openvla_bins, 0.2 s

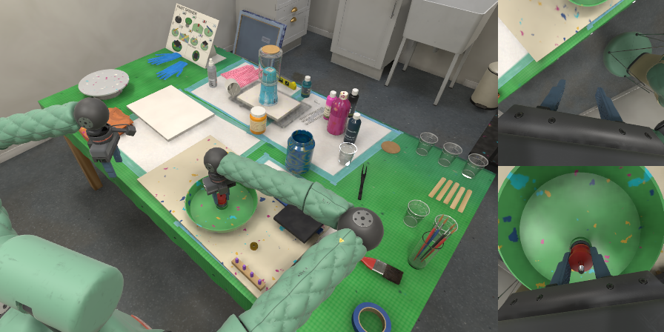R -106 125 1236, 1 69 72, 91 -31 28, 35. L -430 1 1035, 1 70 72, 0 72 -70, 57. Base. Camera 1061, 0 -69 -72

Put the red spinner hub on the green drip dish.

128 128 128 128 128 128 118 128 128 128 128 128 128 133 128 128 128
